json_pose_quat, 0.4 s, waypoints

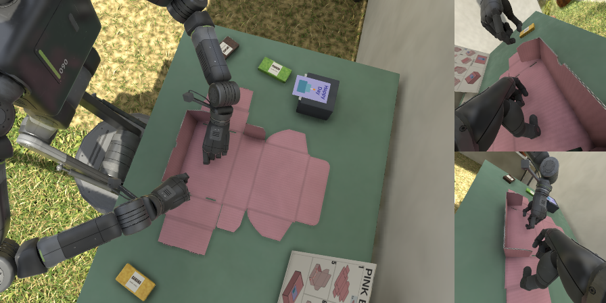R 361 -193 99, 2 7 -100, 47 88 7, 29, tips 15 17 107, 16 77 108, 6 44 74, -10 40 66, -21 39 60. L 414 -11 26, -1 0 -100, -9 100 0, 29, tips 16 -17 107, 16 -77 107, 6 -44 74, -10 -40 66, -21 -39 60. Base. Camera 544 -383 1153, -7 32 -94, 96 29 3
{"right": {"position": [0.361, -0.193, 0.099], "rotation": [0.002, 0.240, 0.970, 0.038], "gripper": 0.029, "thumb": [0.015, 0.017, 0.107], "index": [0.016, 0.077, 0.108], "middle": [0.006, 0.044, 0.074], "ring": [-0.010, 0.040, 0.066], "little": [-0.021, 0.039, 0.060]}, "left": {"position": [0.414, -0.011, 0.026], "rotation": [0.004, 0.044, -0.999, 0.000], "gripper": 0.029, "thumb": [0.016, -0.017, 0.107], "index": [0.016, -0.077, 0.107], "middle": [0.006, -0.044, 0.074], "ring": [-0.010, -0.040, 0.066], "little": [-0.021, -0.039, 0.060]}, "base": [0.000, 0.000, 0.000]}

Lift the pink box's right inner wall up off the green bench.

{"right": {"position": [0.393, -0.266, 0.096], "rotation": [0.004, 0.098, 0.993, 0.071], "gripper": 0.028, "thumb": [0.015, 0.017, 0.106], "index": [0.016, 0.077, 0.107], "middle": [0.006, 0.044, 0.075], "little": [-0.021, 0.039, 0.059]}, "left": {"position": [0.412, -0.011, -0.008], "rotation": [0.001, 0.043, -0.999, 0.000], "gripper": 0.028, "thumb": [0.017, -0.016, 0.107], "index": [0.016, -0.077, 0.108], "ring": [-0.010, -0.041, 0.066]}, "base": [0.000, -0.001, -0.001]}
